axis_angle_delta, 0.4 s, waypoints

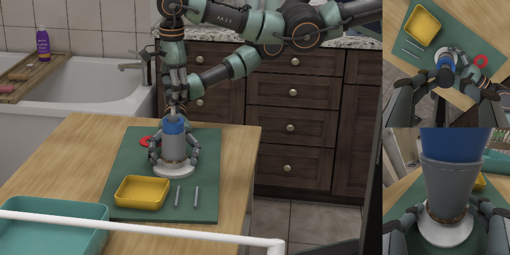R 657 47 35, 31 86 -41, 95 -29 11, 84, tips 0 -51 146, 12 49 147, -12 50 147. L 658 48 210, 0 0 -100, 11 -99 0, 26, tips 0 22 144, 12 -22 145, -12 -21 145. Base. Camera 1071 1344 757, -30 -85 -42, -94 34 0

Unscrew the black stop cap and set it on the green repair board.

right position: -0.3 -0.2 -1.1; rotation: -0.93 0.34 -0.10 0.8; gripper: 6.9; thumb: 0.0 0.3 0.1; index: 0.0 0.1 0.0; middle: 0.0 -0.8 0.0
left position: 0.3 0.1 0.3; rotation: 0.00 0.00 1.00 52.8; gripper: 1.1; thumb: 0.0 -2.8 -1.4; index: 0.0 2.3 -0.9; middle: 0.0 2.3 -0.9
base: 0.0 0.0 0.0
